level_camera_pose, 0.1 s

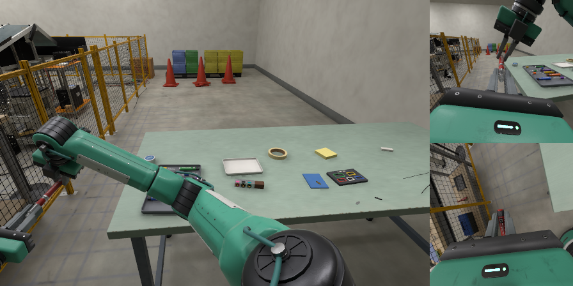R -462 417 561, -40 86 32, 90 43 -3, 15. L -474 434 447, 7 -7 100, 98 20 -5, 14. Camera 597, 0 46 89, 100 0 0
R384604390460586532590543497015 L382609362507493600598520495014

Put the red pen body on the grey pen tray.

R384605390460586532591542498000 L382608362507493600594534496025
